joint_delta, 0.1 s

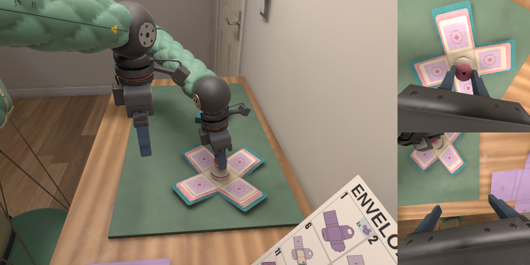R joints -25 125 24 121 114 -70 42, 626 -394 247, 0 0 -100, 0 -100 0, 110. L joints 88 -6 -93 67 -99 84 -106, 820 -325 74, 14 0 -99, 0 -100 0, 36. Torso joints 615. Base. Camera 641 -875 586, 17 79 -59, 98 -21 0

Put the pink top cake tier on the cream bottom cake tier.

L493500501498494499499494 B500500500
